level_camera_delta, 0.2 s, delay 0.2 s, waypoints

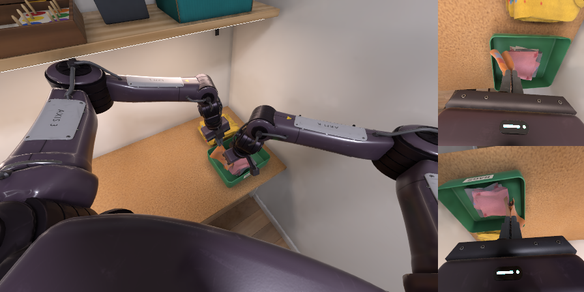R 59 542 323, -16 95 26, -87 0 -50, 2. L 4 542 410, 19 98 -1, 85 -16 50, 3. Base. Camera 729, 0 81 59, 100 0 0

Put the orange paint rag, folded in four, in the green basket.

R509519506500500500498 L511518506500501499497 B500500500
